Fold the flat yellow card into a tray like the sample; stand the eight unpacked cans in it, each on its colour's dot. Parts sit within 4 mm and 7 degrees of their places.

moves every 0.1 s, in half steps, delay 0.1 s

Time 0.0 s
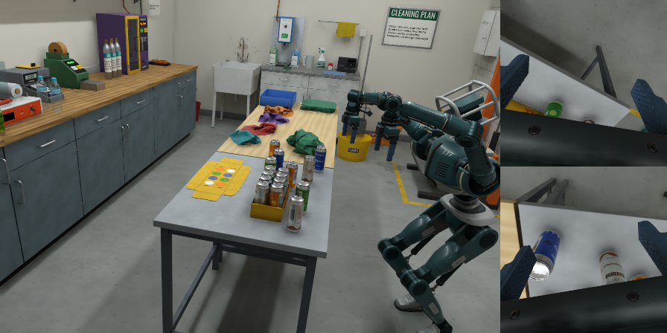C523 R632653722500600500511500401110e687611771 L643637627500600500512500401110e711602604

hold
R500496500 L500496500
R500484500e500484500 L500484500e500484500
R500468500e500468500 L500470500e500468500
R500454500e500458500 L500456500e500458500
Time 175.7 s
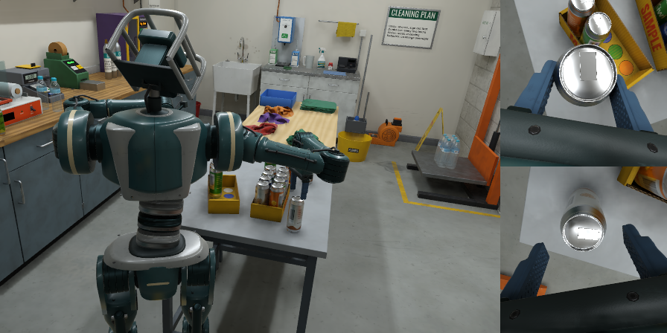C523 R554670593500600500465500594080e565609518 L443641637537581546577500436057e353599586

R500544500 L583500511
R502558499501500502500 L608500514
R500556500e501506508 L602502515
R499538498e500506506 L576504509
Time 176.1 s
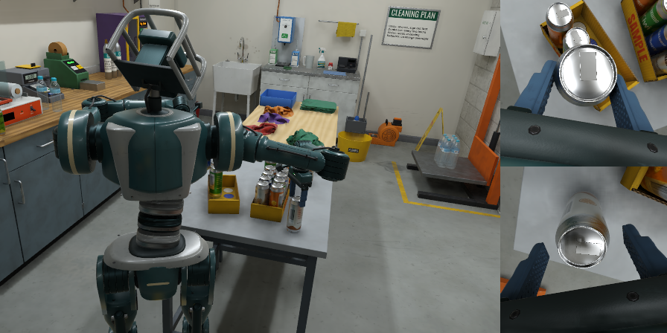C523 R554679593500600500465500594080e565608519 L461641640537581545577500436057e367599589

R498520501502500499460 L550512507
R499508498500500500460 L523532504
R500504500500500500460 L509554501
R500500500500500500460 L506570504
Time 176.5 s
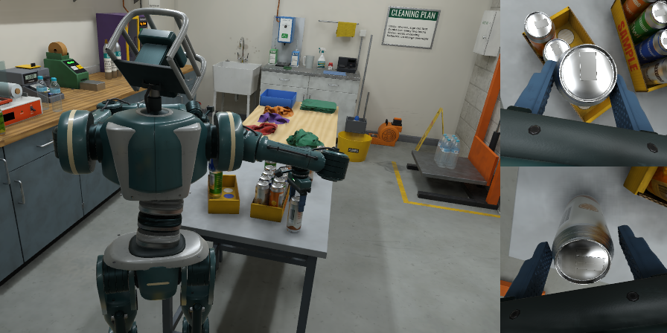C523 R554684593500600500465500594067e565609520 L470646642537581546577501436057e379601590

R500500500500500500460 L507578506
R500500500500500500490 L507574506
R500500500500500500490 L503566503
R500500500500500500490 L500562500
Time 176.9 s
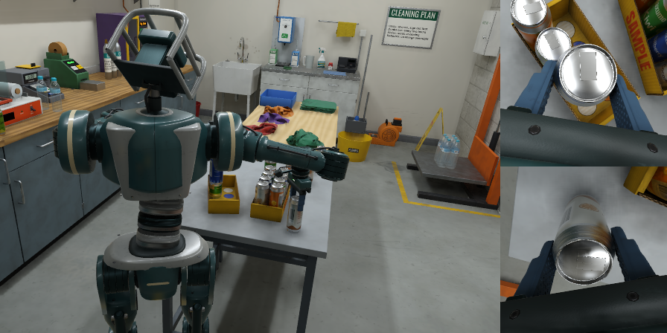C523 R554684593500600500465500594057e565609520 L471662643537581546577500436057e381610589

L497560499
L497562499
L497562499
L500546500
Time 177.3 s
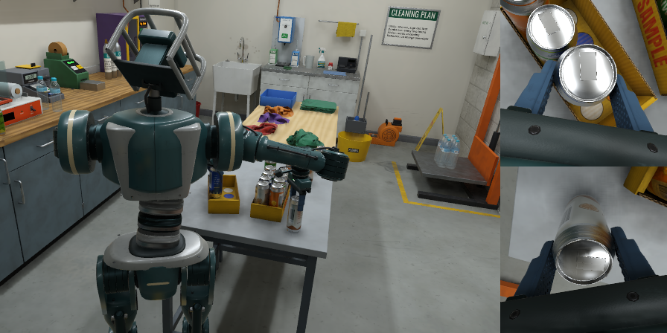C523 R554684593500600500465500594057e565609521 L471676643537581546577501436057e383617588

L502530499499500498512e506508498
L501516497e504502500
L498508501
hold
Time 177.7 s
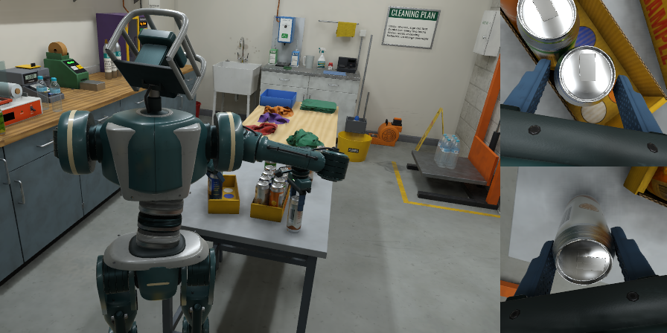C523 R554684593500600500465500594057e565609521 L471682643538580546577500436069e384620587

L498502501
hold
hold
hold
hold
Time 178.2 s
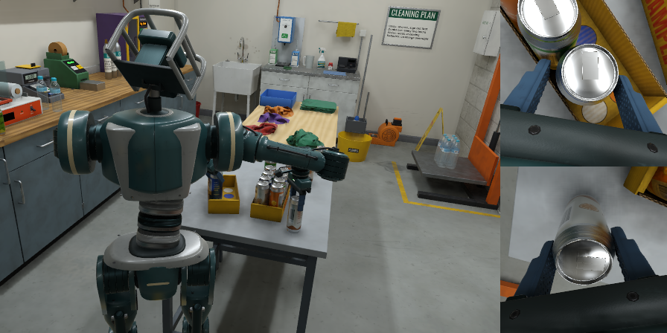C523 R554684593500600500465500594057e565609521 L471682643538581546577500436069e384621587

R493456503500498500500 L500456500
R485412506500496500500e498498490 L497414499
R474390510502490499500e499500498 L485398493
R466392513500486500500e503500514 L466412483499500503500
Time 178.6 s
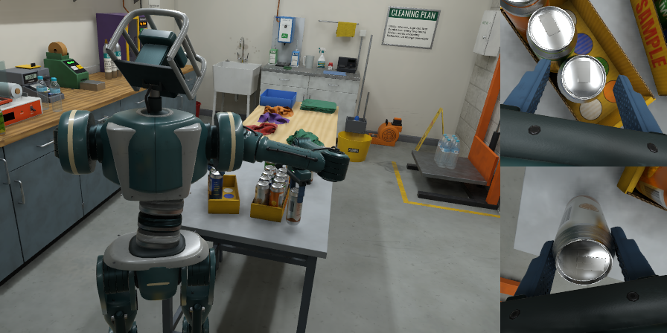C523 R552672594500600500463500593057e565609520 L471671643538580546577500436069e382616588

R461396517500482500500e506498526 L440442472495500504500
R460398518500482500500e506498538 L418472459492500507500
R454400520500482500500e508496548 L402490452490500508500
R448406522500482500500 L402494450490500508500
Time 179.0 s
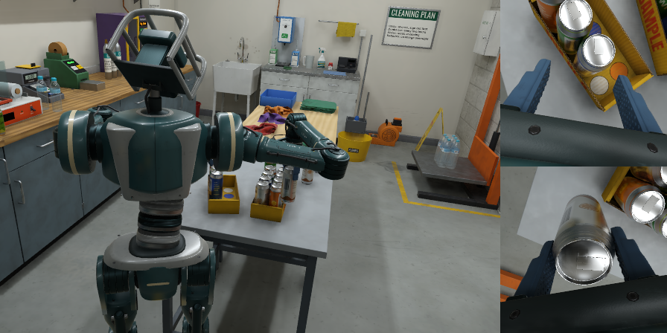C523 R544650597500600500452500588057e566609524 L457660636535583543577500437069e369608589

R435422527500482500500 L402496450488500509500
R422436532500482500500 L401496448488500509500
R409460537502482499500 L399496449488500509500
R402480540502482499500 L408496454490502508500
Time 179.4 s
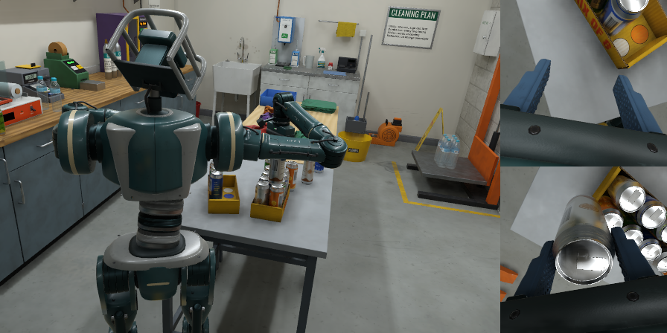C523 R529635602500600500441500580057e567605539 L436658625530588537577500437069e350604585

R400496540500482500500 L442498471494502507500
R400506540500482500500 L479502489497500503500
R400516542501482502500
R402520540501484502500e460476592
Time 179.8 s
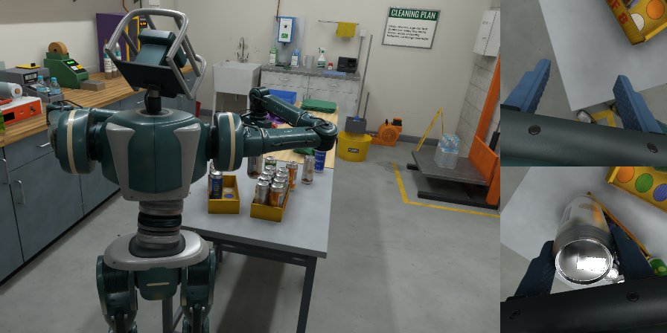C523 R508635611501600500430500572057e563599559 L426658620527590534577500436069e340603580

R404524539500484500500e455478590
R411526536500486500500e452484582
R445520523e466492551
R480506510
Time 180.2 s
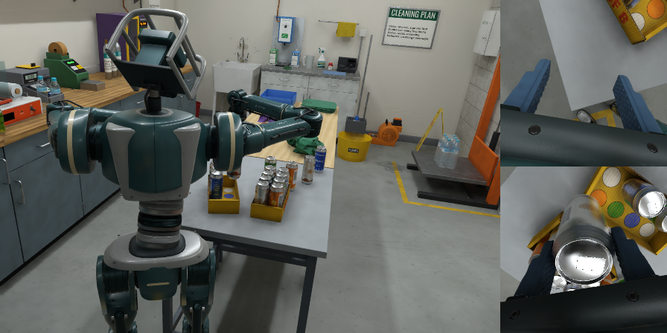C523 R488641618500600499423501564057e554595578 L426658620527590533577500436069e340603580

hold
hold
hold
R500498500
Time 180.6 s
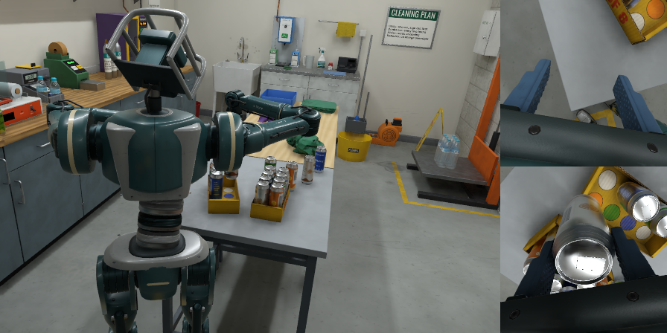C523 R488641618500600500423500564057e552594581 L426658620527590533577500436069e340603580

hold
L498500501
hold
hold
hold
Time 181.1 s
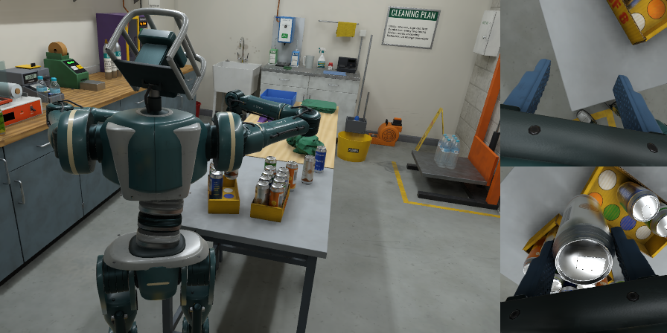C523 R488641619500600500423500564057e552594580 L426658620527590533577500436069e340603580

R478502509
R455504517
R444506521
R447504523
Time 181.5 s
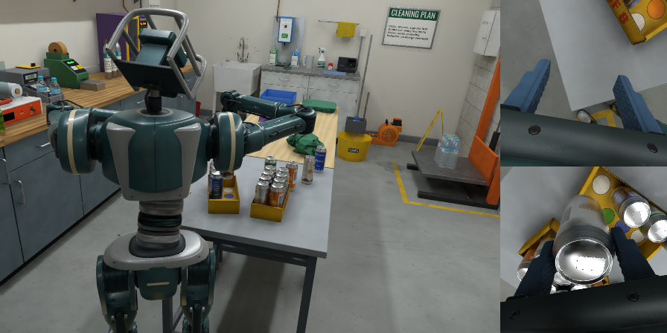C523 R482642621500600499423501564057e549594585 L426658620527590533577500436069e340603580

R454506520
R461514515
R478532509
R495552504
